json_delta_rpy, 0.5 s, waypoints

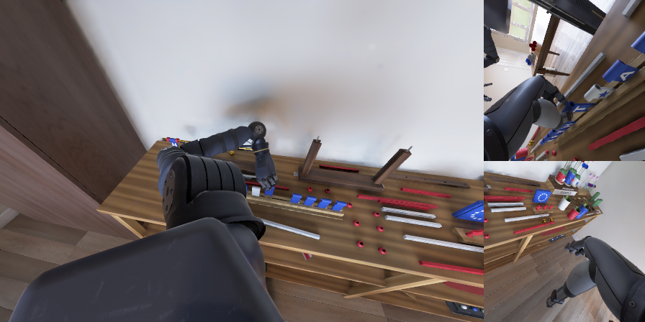R 511 -201 1177, 0 0 -100, 100 0 0, 96, tips 15 -12 123, 21 106 124, 4 106 125, -13 107 122, -28 104 102. L 314 397 952, 41 -24 -88, 52 86 0, 4, tips 15 -34 124, 15 -60 125, 7 -45 66, -10 -41 59, -21 -41 54. Base. Head 70 46. Camera 78 76 1487, 24 65 -72, 94 -34 0

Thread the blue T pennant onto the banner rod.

{"right": {"position": {"x": -0.1, "y": -0.2, "z": 0.0}}, "left": {"position": {"x": -12.6, "y": 29.2, "z": 69.4}, "rotation": {"roll": -0.6, "pitch": 0.2, "yaw": 17.5}, "grip": 0.00, "thumb": {"thumb_x": 0.0, "thumb_y": -7.1, "thumb_z": -1.8}, "index": {"index_x": 1.0, "index_y": 6.9, "index_z": -1.9}, "middle": {"middle_x": -0.1, "middle_y": 0.1, "middle_z": -0.7}, "ring": {"ring_x": -0.1, "ring_y": -0.3, "ring_z": -0.3}, "little": {"little_x": 0.2, "little_y": -0.2, "little_z": -0.3}}, "head": {"pan": -0.1, "tilt": 0.0}}
